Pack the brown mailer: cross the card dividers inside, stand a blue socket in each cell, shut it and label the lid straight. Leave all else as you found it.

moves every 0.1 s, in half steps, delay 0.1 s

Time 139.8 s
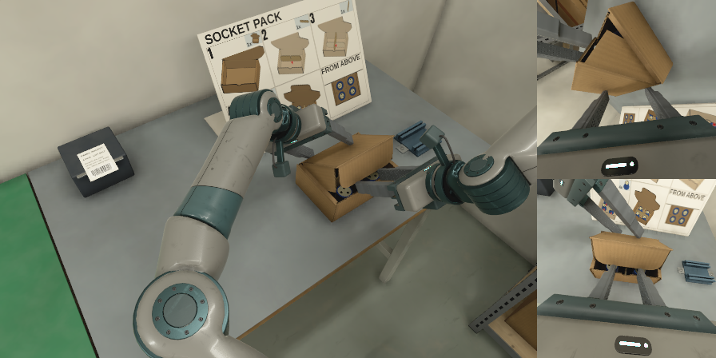C552 R550654372460571558583500556050e642565368 L532655396559571539421561509084e474613286

L499526496
L501528496
R501498497 L501526496
R508490487 L501520496
R519482475 L499516496
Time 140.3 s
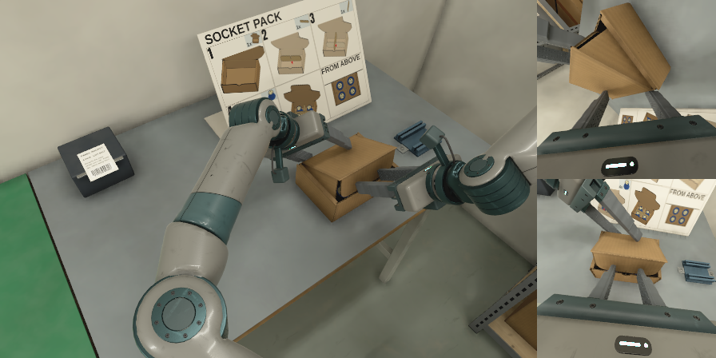C552 R550654372460571558583500556050e642565368 L532659396559570540421561509084e474616286

R532470468497500499500 L499518496
R546458472492500494500e551470481 L501524496
R561446499483500487500e590470480 L501530496
R570440527472500480500e614482483 L499530498
R564448552465500476500 L499526498
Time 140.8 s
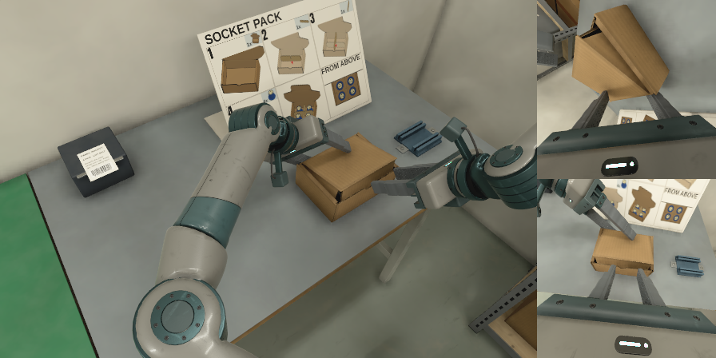C552 R557648368463575555583500556050e649561365 L532661395560570540422562509085e473618286

R547460566460500475500 L499516498499500503500
R519482576460500473500 L500488500
R496500583460500473500 L496460499499500503500
R479514587459500472500 L481426500501502508500e512452504
R473518589461500473466 L463406496503504516500e513432500
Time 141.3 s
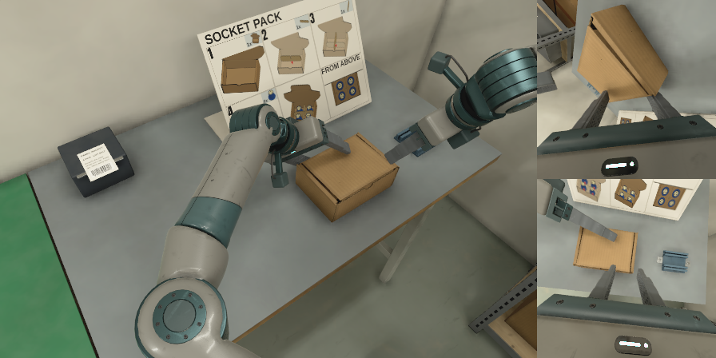C552 R563643382478592532583500556050e662564366 L532661396559571539421561509084e473618286

R471520590461500473500 L437424487507508527500e506432492
R470520588462500475500 L413458480508510537500e499442484
R473518578467500477500 L393486477511512545500
R477516565473500482500 L384500475511512547463
R484510546481500487500 L382504474512514549500
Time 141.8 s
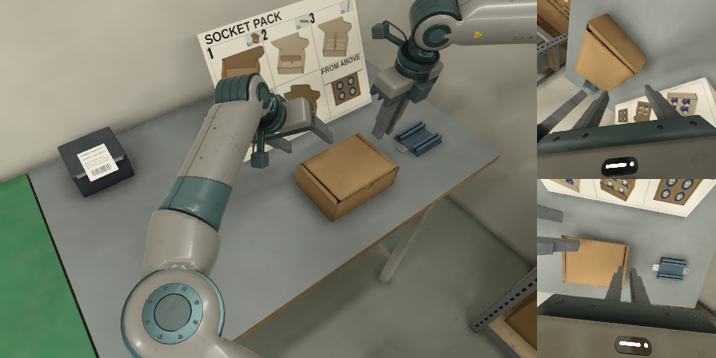C552 R558647400495600507583500556016e646573373 L518650394546579540411543516079e473606283

R491504528489500491500 L384502473510514549500
R494502515 L384504473511514551500e484472470
L386504473511514551500e483472468
L384502475513514551500e480478465
L384502475512514549500e480482465
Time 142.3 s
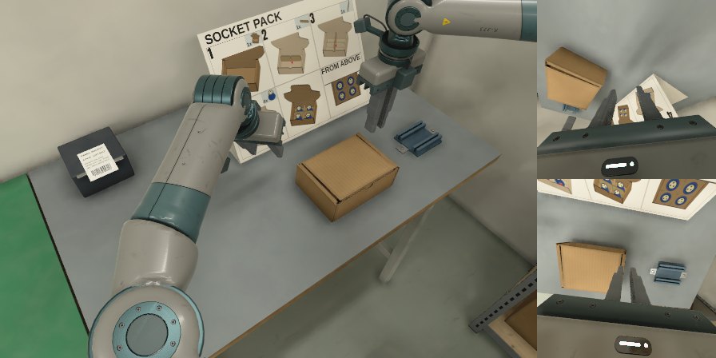C552 R556648405500600500583500556016e636578375 L495651389522587544404511527047e469600276

L382502476510514549500e480488465
L382500476510514549500e481484462
L382500476510512549500
L384498475512512549500
L385498477512512549500
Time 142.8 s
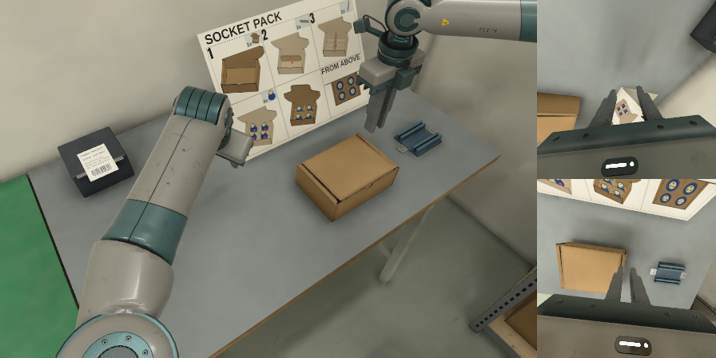C552 R556648405500600500583500556016e636578375 L472652385498587549409477536047e465596267

L385496477513514551500
L385496477513514551500
L387496477513514551500e476502453
L387496477512514549500
L387496477510514549500
